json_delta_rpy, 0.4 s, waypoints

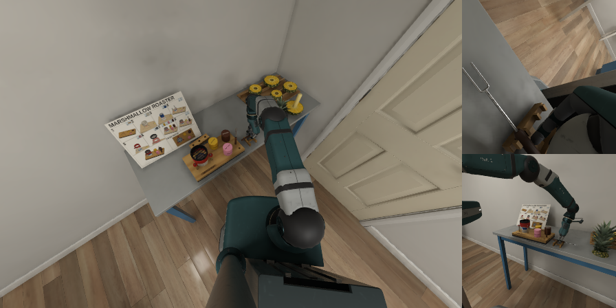R 618 118 888, -1 36 -93, -75 -63 -23, 8, tips 15 30 125, 15 64 126, 6 43 74. Base. Camera 5 179 1722, 48 5 -87, 10 -100 0

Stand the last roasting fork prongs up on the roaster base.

{"arm": {"position": {"x": -0.1, "y": -0.1, "z": 0.1}, "rotation": {"roll": 0.1, "pitch": 0.0, "yaw": -0.1}, "grip": 0.00, "thumb": {"thumb_x": 0.0, "thumb_y": 6.0, "thumb_z": 0.0}, "index": {"index_x": 1.1, "index_y": -9.1, "index_z": 0.2}, "middle": {"middle_x": 0.0, "middle_y": 0.2, "middle_z": -0.6}}, "base": {"forward": -0.2, "left": 0.0, "turn_left": 0.0}}
